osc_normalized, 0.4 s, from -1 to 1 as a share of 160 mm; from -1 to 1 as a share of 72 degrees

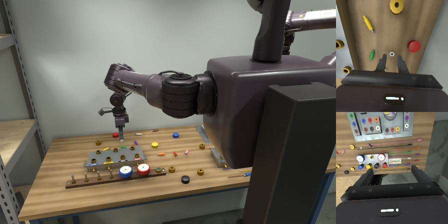R 405 -314 344, 0 0 -100, 0 -100 0, 110. L 604 397 42, 0 0 -100, 100 0 0, 30. Base. Camera -482 380 673, 89 -19 -42, -21 -98 1

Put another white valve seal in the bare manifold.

[0.000, 0.000, 0.000, 0.000, 0.000, 0.000, -1.00, -0.001, 0.004, -0.093, 0.000, 0.000, 0.000, 0.46, 0.000, 0.000, 0.000]
